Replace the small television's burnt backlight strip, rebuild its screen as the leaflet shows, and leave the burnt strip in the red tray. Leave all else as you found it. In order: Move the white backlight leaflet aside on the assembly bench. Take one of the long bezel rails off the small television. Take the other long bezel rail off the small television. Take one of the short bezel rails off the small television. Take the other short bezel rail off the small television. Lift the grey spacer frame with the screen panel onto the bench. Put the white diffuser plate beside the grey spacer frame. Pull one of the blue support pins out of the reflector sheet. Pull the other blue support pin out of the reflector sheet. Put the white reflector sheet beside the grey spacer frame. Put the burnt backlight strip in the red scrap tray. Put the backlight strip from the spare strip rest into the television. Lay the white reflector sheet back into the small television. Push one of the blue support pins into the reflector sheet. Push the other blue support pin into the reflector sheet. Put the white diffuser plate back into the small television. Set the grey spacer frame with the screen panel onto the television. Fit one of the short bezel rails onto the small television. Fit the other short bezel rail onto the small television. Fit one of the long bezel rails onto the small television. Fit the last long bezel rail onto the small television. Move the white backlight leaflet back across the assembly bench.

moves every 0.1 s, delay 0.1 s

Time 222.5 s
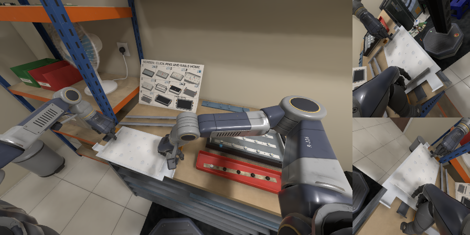C543 R494619316529596505410525534047t515504624i515589624m506544574r490540566l479539560e581555310 L409618345480596521407475528048t515496623i515410624m506456574r490460566l479461559e378571272

hold
L500500500500500500500
R501501499 Li500502500
Li500502501
Ri500498501 Li500503501
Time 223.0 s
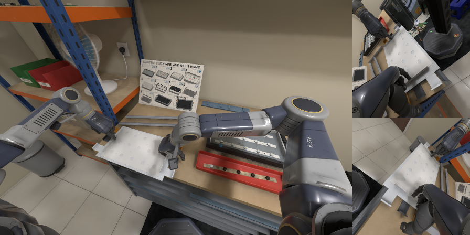C543 R495619316529596504410526534048t515504624i515591624m506544574r490540566l479539560e582555310 L408618345480596521407475528048t515496623i515409624m506456574r490460566l479461559e378571272

hold
Ri500497501
Li500503500
Li500504500
R501499499 L500498499
R501495499i501497500 L500494499
R501485499 L501485499
R503476499i501496500 L502476499i500504500e500484503
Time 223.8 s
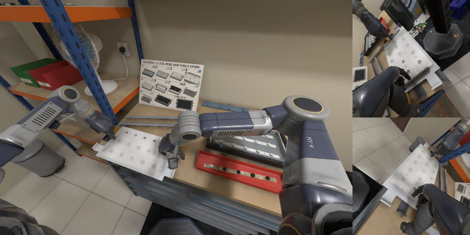C543 R495617316529596504410525534048t515504624i515591624m506544574r490540566l479539560e582555310 L408616345480596521407475528048t515496623i515410624m506456574r490460566l479461559e378570272

R510472499 L509471499e501480505
R518472499i500496500 L517470499
R532478500 L531476500i500504500
R544485501i500495500e540497473 L544484501
R551489501e544501466 L551489502
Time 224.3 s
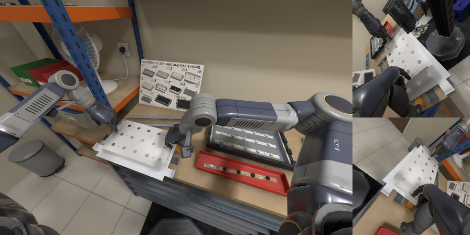C543 R505603316528596505410525534048t515504624i515590624m506544574r490540566l479539560e590550305 L418602345480596521407475528048t515496623i515410624m506456574r490460566l479461559e379563275

R554491501i500495500e543505461 L553491502
R554493501i499495500e540509458 L553492502i501505500
R553494502e534510457 L553493502
R553495502e530511456 L553494502e523491526
R554495502i500494500e525513456 L553494502e525490526
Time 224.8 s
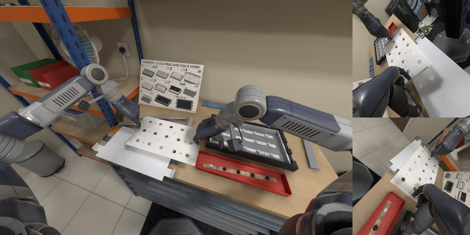C543 R533598318528596505409525534048t515504624i514590624m506544574r490540566l479539560e612553283 L446597347480596521407475528048t515496623i515410624m506456574r490460566l479461559e387559287

R554495503e520512458 L554495503i500506501e528490526
R553496503i501494500e515511461 L553496503e531492526
R553497503e510510464 L553497503e533495525
R553498503e508509468 L553498504e535495523
R553499503e505508473 L552499504e539493522
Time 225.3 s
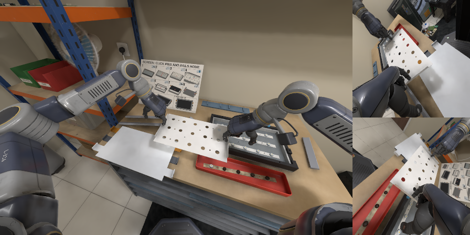C543 R562596320528596505409525534047t515504624i515589624m506544574r490540566l479539560e622561260 L476594349480596521407475528048t515496623i515410624m506456574r490460566l479461559e402555301

R553500504e503507477 L552500504i500506500e540495519
R553501504e502505482 L552502505i500507500e544497518
R552502504e501504486 L552504505e547498516
R552505505e500504490 L552505506e548499512
R552506506e500502494 L551507507e550500509
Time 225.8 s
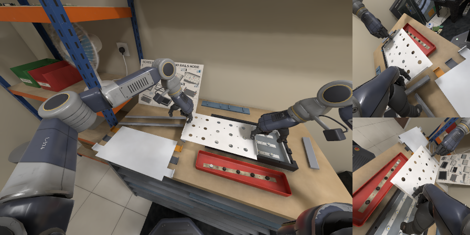C543 R590596322528596505409525534048t515504624i515590624m506544574r490540566l479539560e624565247 L504594352480596521407475528047t515496623i515411624m506456574r490460566l479461559e425552311

R552508506500501499500i501494501e500502498 L550509507e553501506
R551509506e500501502 L550510508e556502502
R550511506e500500506 L549512508501501500500e557504497
R547513506i500493501e500500509 L547514508e560506492
R539516505e499502509 L538518506e552507489
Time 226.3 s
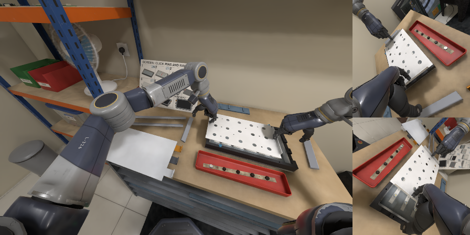C543 R618601326528596504410525535048t515504624i515590624m506544574r490540566l479539560e624567245 L532599356480596521408475529047t515496623i515411624m506456574r490460566l479461559e453553313

R528519504i500493500 L527521504
R514522502i500493500 L513525503
R504524500 L503526501
R500519499 L497521500
R499512498 L497514500
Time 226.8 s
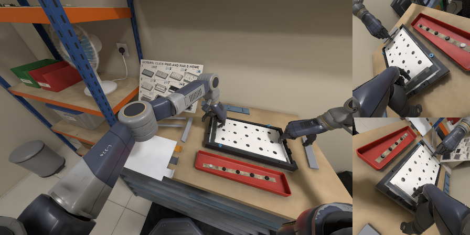C543 R629612328528596504410525535047t515504624i515588624m506544574r490540566l479539560e623572248 L543611357480596521408475529047t515496623i515411624m506456574r490460566l479461559e471559309

R499506498 L497508500
Ri500495500
hold
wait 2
R498501500i501495500 L495503500i501505500
R497503501 L494505500500499500500
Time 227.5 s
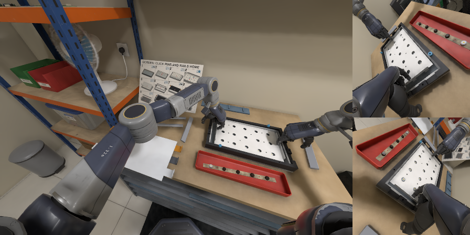C543 R629615328528596504410525535047t515504624i515589624m506544574r490540566l479539560e623574247 L543613357480596521408475529047t515496623i515411624m506456574r490460566l479461559e470561309

R496505501 L494508501
R497506500 L495509501
R498506499 L496508500
R498505499e500499500 L496507499
R498503499
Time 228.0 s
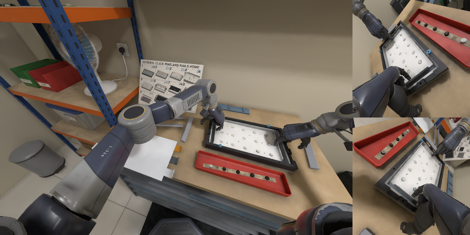C543 R628618328529596504410525535047t515504624i515589624m506544574r490540566l479539560e622575247 L543616358480596521407475528047t515496623i515411624m506456574r490460566l479461559e469562310

Ri500496500 Li500505500
Ri500497500 L497502500
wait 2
R500499499i500498501 L497500500i500506501
R500498499 L497498500
R499495499 L497496499
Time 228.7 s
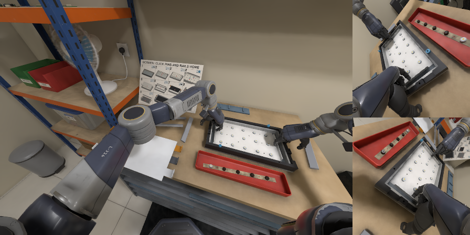C543 R628618329528596504410525535047t515504624i515589624m506544574r490540566l479539560e623575247 L542617358480596521407475528048t515496623i515410624m506456574r490460566l479461559e469563310

R498492499 L497494499i500506500
R498492499i501495500 L497494499
R498494499 L497496499i500505500
hold
Li500504500
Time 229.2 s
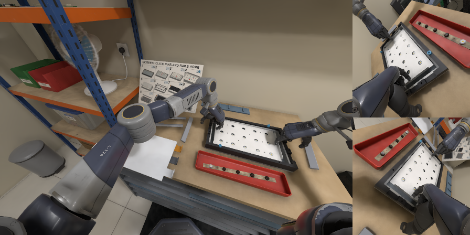C543 R628615329528596504410525535048t515504624i515590624m506544574r490540566l479539560e623574248 L542613358480596521407475528047t515496623i515412624m506456574r490460566l479461559e469561310

hold
hold
Li500504500
hold
Ri500495501
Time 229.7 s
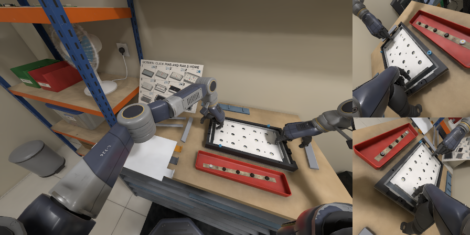C543 R628615329529596504410525535048t515504624i515590624m506544574r490540566l479539560e623574248 L542613358480596521407475528047t515496623i515411624m506456574r490460566l479461559e469561310

Li500504500
Ri500495500 Li500503500
hold
Ri500495500
hold
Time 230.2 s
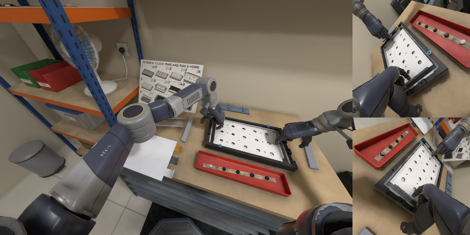C543 R628615329529596504410525535047t515504624i515589624m506544574r490540566l479539560e623574248 L542613358480596521407475528048t515496623i514410624m506456574r490460566l479461559e469561310

Li501504500
R499500499
R499501499 L498503499
R500503499 L498505499i500505501
R500505499 L497507499
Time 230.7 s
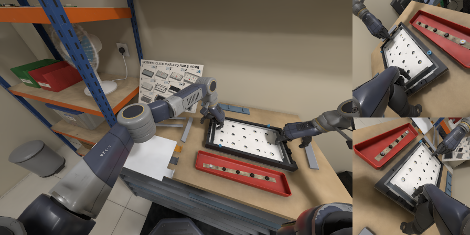C543 R628615329529596504410525535047t515504624i515589624m506544574r490540566l479539560e623574248 L542614358480596521407475528048t515496623i515410624m506456574r490460566l479461559e469561310

R499506499i500496500 L497508499
R498505499 L497508499
R498504499 L497507499
hold
hold
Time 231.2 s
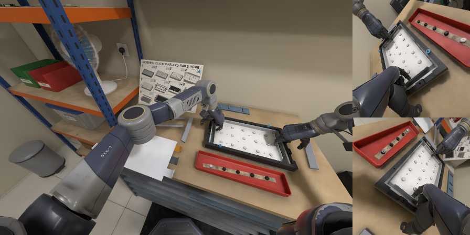C543 R628618329529596504410525535047t515504624i515588624m506544574r490540566l479539560e622575248 L542617358480596521407475528048t515496623i515410624m506456574r490460566l479461559e469563310

hold
Ri501497500 Li501506500
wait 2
R498500499 L499500499
R496499500 L501499499i500505499
R494496500i501498501 L502497498
R493493501 L503495497
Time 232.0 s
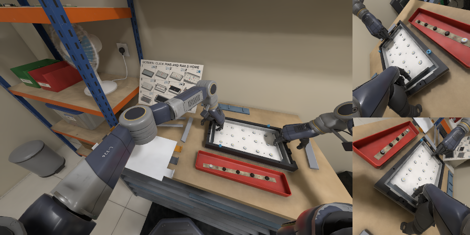C543 R628618329529596504410525535047t515504624i515587624m506544574r490540566l479539560e622575248 L543616358480596521407475528046t515496623i516414624m506456574r490460566l479461559e470563310

R494490500500499500500 L502491497i499500500
R496487500500500500500i499502500e502488504 L500487497i500497501
R498482501500503500500 L498482498i500496501e501487498
R499479503500506501500t500502498i499499495 L497478497i500497500
R499484507501510503500t501507492i501489483 L495483496500500499500
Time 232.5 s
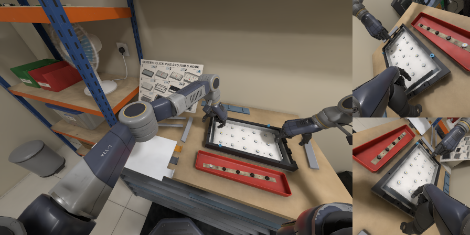C543 R626610330529596503411525537047t515504624i515588624m506544574r490540566l479539560e623571248 L544609357480596521407475528047t515496623i515412624m506456574r490460566l479461559e471559309

R499492509501514503500t501512484 L494491496
R498497511500516503500t501510485i502491489 L493496497i500499500
R498499512500517504500t500510490i501491497 L494497496499500499500
R499500511501518504500t501509497i502488500 L494498495
R499500510502518503500t501512499i501490500 L494499495500499499500
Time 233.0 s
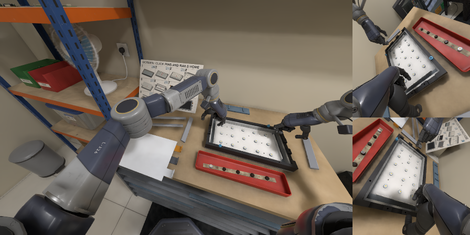C543 R626607335522598496423519561023t516519607i517571608m506544574r490540566l479539560e623570251 L541604356482596520407476528047t515496623i515411624m506456574r490460566l479461559e466557311

R499500511502518503500t501509500i500495500e500500502 L494499495500499499500
R499500511502518503500i500498500e500499501 L494498496500500498500
R498500511502517503500t500498500i500498500e500499502 L494498496
R498500511503517503500t500497499i501494498m500500499r500500499l500500499e500500501 L494498496499500499500
R499500511503518503500t500501500i500499500m500500501r500500501l501500500 L493499496
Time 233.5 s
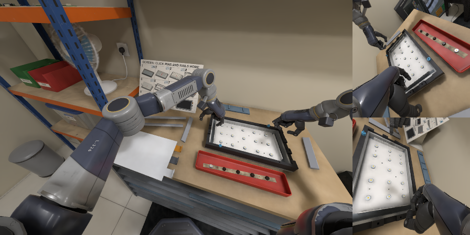C543 R625607342514599493447513584010t517528606i518563608m506544574r490540566l479539560e623570251 L539603354484597520406478528047t515496623i515411624m506456574r490460566l479461559e460557312

R499500510503518503500t500504499i500497499m499500500r500500499l500500499 L494498496500500499500
R498500510503517503500t500502500i499503501m500500501r500500501l500500501 L494499496
R499500510503517503500t500501500 L493499496500499499500
R499500511504518502500 L494498496499499499500
R498500511504518502500i500501500e500498501 L494498496499500499500
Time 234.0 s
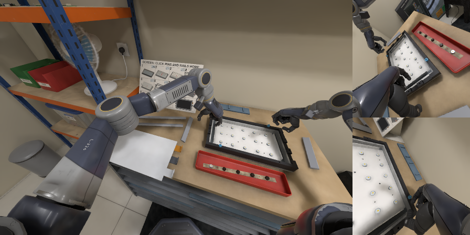C543 R625607348506600495477506597008t517530606i518563608m506543574r490540566l479539560e623571251 L536602353485597519406480527047t515496623i515411624m506456574r490460566l479461559e455557313

R498500510503518502500e500496501 L494498495
R499500510503518501500e500496503 L494499496500500499500
R498500510504517501500e500497504 L494499496
R498500510504517501500e500497504 L494498496500500499500
R498501510504517501500e500495505 L494498496
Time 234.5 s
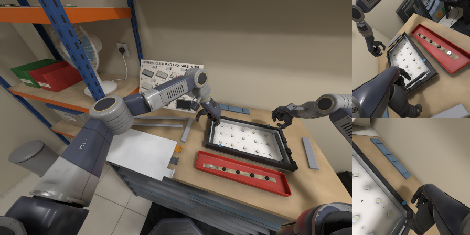C543 R624607355502600500510500599008t517530606i518563608m507543574r490540566l479539560e623571251 L534601351486597519406482527047t515496623i515411624m506456574r490460566l479461559e451557314

R498504509504516500500 L494499496499499499500
R499510506503512500500 L495499497
R499516503502508500500 L497500498500500499500
R499516501501504500500 L499500498
R498512500
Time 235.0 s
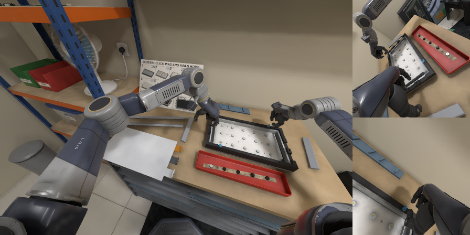C543 R624612359502600505532495594008t517530606i518563608m507543574r490540566l479539560e623571253 L532600350488598518405483527047t515496623i515411624m506456574r490460566l479461559e448557314

R498507499
R499502499500500500500
hold
hold
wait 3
R498499499 L497501498e500496500
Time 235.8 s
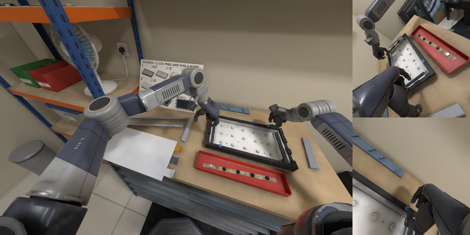C543 R624614359502600505533495594008t517530606i518563608m507543574r490540566l479539560e622573253 L532600350488598518405483527047t515496623i515411624m506456574r490460566l479461559e447557314

R497499499
L497500499
hold
hold
R499502499
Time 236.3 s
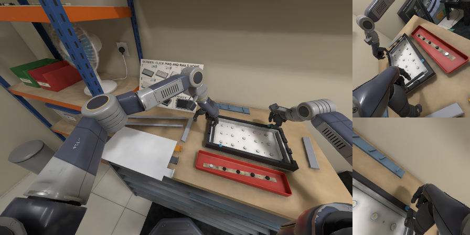C543 R624613359502600505533495594008t517530606i518563608m507543574r490540566l479539560e622572253 L531600350488598518405483527047t515496623i515411624m506456574r490460566l479461559e446556314

R499505499
R498507500
R498508500
R499507500
R499504499
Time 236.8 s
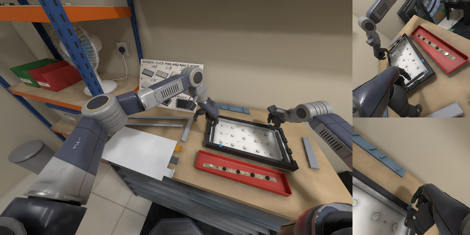C543 R623616359502600505533495594008t517530606i518563608m507543574r490540566l479539560e622574254 L531600350488598518405483527047t515496623i515411624m506456574r490460566l479461559e446556314

R499502499
hold
hold
Rt500504500i500496500
Rt500505500i500495500
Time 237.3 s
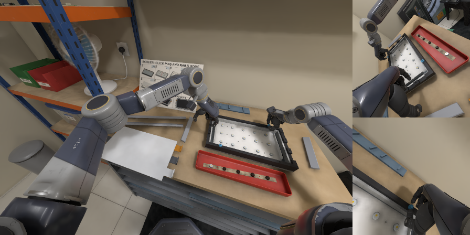C543 R623617359502600505533495594008t517530606i518563608m507543574r490540566l479539560e622575254 L531600350488598518405483527047t515496623i515411624m506456574r490460566l479461559e446556314

hold
Ri500495500
Rt500498499i500499499l500500499
Rt501500498i501497498m500500498r500500498l500500498
Rt501501498m500500497r500500497l501500497
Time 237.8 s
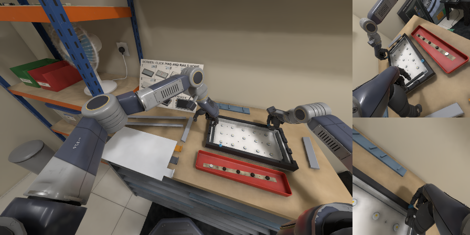C543 R623617359502600505533495594003t517533606i518559608m507543574r490540566l478539560e622575254 L531600350488598518405483527047t515496623i515411624m506456574r490460566l479461559e446556314

Rt501503499m500500497r500500497
Ri500498500m500500497r500500497l501501497
Rm500500497r500500497
Rt500503499i500497499m500500497r500500497l500500498
Ri501496498m500500497r500500497l500500498
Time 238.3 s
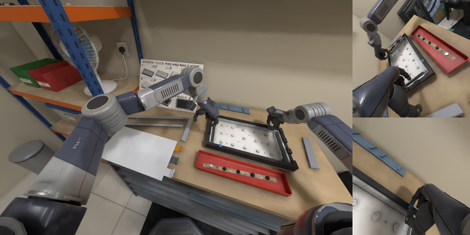C543 R623617359502600505533495594002t518534606i518558608m507544569r490540561l479540555e622575254 L531600350488598518405483527047t515496623i515411624m506456574r490460566l479461559e446556314

Rm500500497r500501498
hold
R499499499m500501498r500501499l500501499e500496502
R499497499e501493500
R499495498e501494500
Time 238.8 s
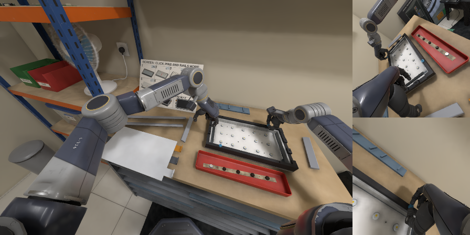C543 R623617359502600505533495594002t518534606i519558607m507544565r490541559l478540553e622575254 L531600350488598518405483527047t515496623i515411624m506456574r490460566l479461559e446556314

R499493498
R499491499
R497491499
R492491497
R486493494
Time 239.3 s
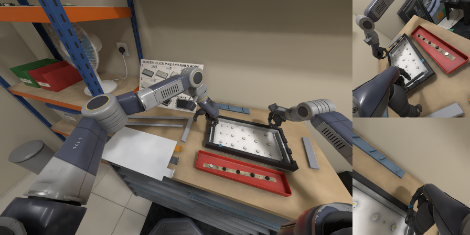C543 R623613359502600505533495594002t518534606i519558607m507545565r490541559l478541553e622572253 L531600350488598518405483527047t515496623i515411624m506456574r490460566l479461559e446556314

R476497489
R466501486
R461504484e500500497
R460505484e500499499
R464508485e500503499
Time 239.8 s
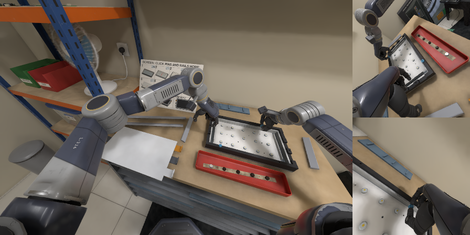C543 R607613353502600505533495594002t518534606i519558607m507545565r490541559l478541553e623572251 L531600350488598518405483527047t515496623i515411624m506456574r490460566l479461559e446556314

R469512488e499506502
R479516492e499507502
R488517495e498507503
R495514497
R498508499
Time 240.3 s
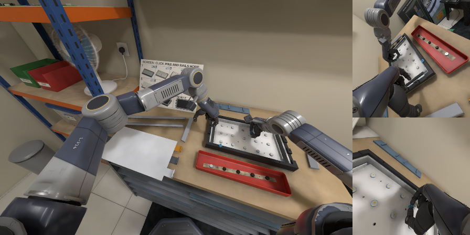C543 R595620348502600505533495594002t518534606i519558607m507545565r490541559l478541553e622575250 L531600350488598518405483527047t515496623i515411624m506456574r490460566l479461559e447556314

R499504499
hold
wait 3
R500501499
R501502499
R501504499
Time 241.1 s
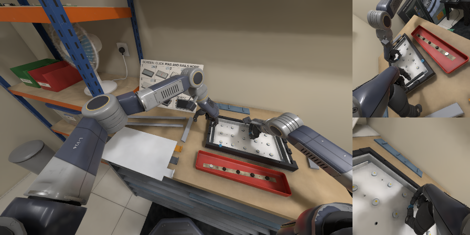C543 R595622349502600505533495594002t518534606i519558607m507545565r490541559l478541553e622577250 L531600350488598518405483527047t515496623i515411624m506456574r490460566l479461559e447556314

R500505499
R500504499
R500503499
R499503499
hold
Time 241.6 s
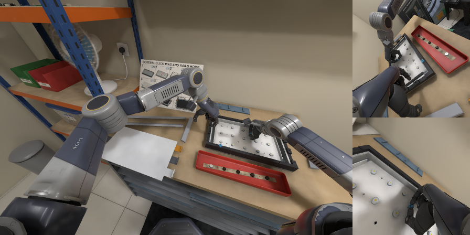C543 R596623349502600505533495594002t518534606i519558607m507545565r490541559l478541553e622578250 L531600350488598518405483527047t515496623i515411624m506456574r490460566l479461559e447556314

hold
R499503500t500504499i500496499m500500501r500501500
R499504499t501508497i501492497
R499506499t502512495i502489494m500500499r499501499
R499508499r499501498l500501499
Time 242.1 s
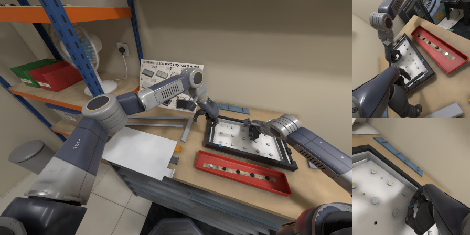C543 R596623349502600505533495594002t518534606i519557607m507545566r490542559l478541553e622578250 L531600350488598518405483527047t515496623i515411624m506456574r490460566l479461559e447556314

R499509499i502488494m500500498l500501498
R499510499r500501498
R498509498t501510496
R498509498
Rt503508498i495489493m500501499
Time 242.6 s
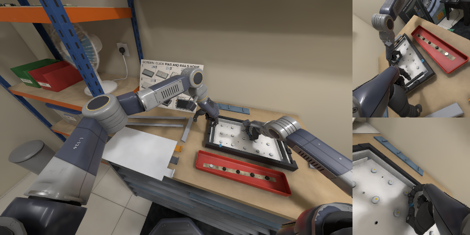C543 R596625349502600506533494594000t516537603i526556607m507545564r490543556l478542551e622579250 L531600350488598518405483527047t515496623i515411624m506456574r490460566l479461559e447556314

hold
hold
R500506499t505505500i495490495
R500503499t506504501i495492496
R500501499t505503502i496493497
